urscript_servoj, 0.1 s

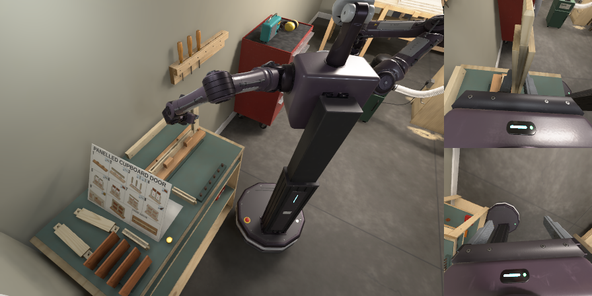R joints -33 133 33 117 -66 27 147, 430 -276 329, 0 0 -100, 0 -100 0, 110. L joints 66 138 -117 99 -12 59 -137, 161 560 221, 68 -42 -60, -50 -87 4, 22. Torso joints 857. Base. Camera -758 454 1050, 64 -4 -76, 0 -100 5
servoj([-0.5676, 2.3156, 0.5826, 2.0411, -1.1587, 0.4794, 2.5616]) # right
rq_move(0) # right
servoj([1.1463, 2.4023, -2.0451, 1.7265, -0.2107, 1.0286, -2.3883]) # left
rq_move(205) # left
set_torso([0.857])
set_base([0.000, 0.000, 0.0000])

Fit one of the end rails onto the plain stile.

servoj([1.2030, 2.4125, -2.0666, 1.7110, -0.1796, 1.0686, -2.3921]) # left
rq_move(255) # left
